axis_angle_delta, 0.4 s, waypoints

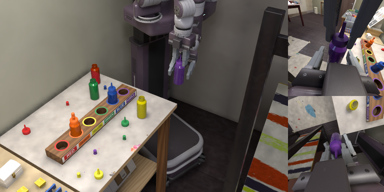R 346 -247 274, -1 -1 -100, -96 -28 1, 33. L 346 -249 215, 50 -82 -26, -85 -52 1, 68. Base. Camera 1171 -1065 997, -62 48 -62, 61 79 0

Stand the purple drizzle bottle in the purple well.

right position: 2.2 -4.3 -0.1; rotation: -0.02 -0.03 -1.00 6.5; gripper: 0.0
left position: 0.0 0.0 0.0; rotation: 0.02 -0.12 0.99 0.1
base: 0.0 0.0 0.0
